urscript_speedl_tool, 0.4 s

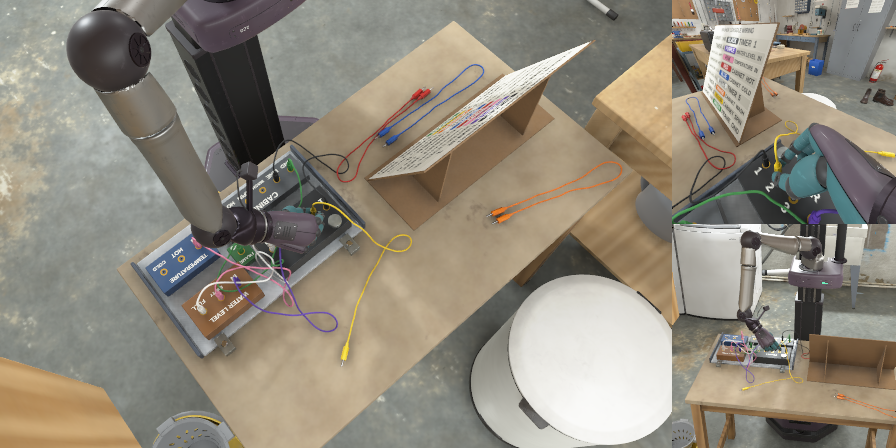R -100 1077 469, 22 81 55, 94 -2 -35, 1, tips 16 34 125, 16 55 126, 7 45 64, -10 43 57, -22 42 51. Base. Camera 1149, -5 92 38, 100 5 0

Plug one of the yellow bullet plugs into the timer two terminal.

speedl(in_tool([0.007, 0.001, -0.009, 0.00, 0.00, 0.00]), a=5)
rq_move(255)
set_thumb([-0.003, 0.000, 0.000])
set_index([0.000, 0.000, 0.000])
set_middle([0.000, 0.000, 0.000])
set_ring([0.000, 0.000, 0.000])
set_little([0.000, 0.000, 0.000])
set_base([0.000, 0.000, 0.000])
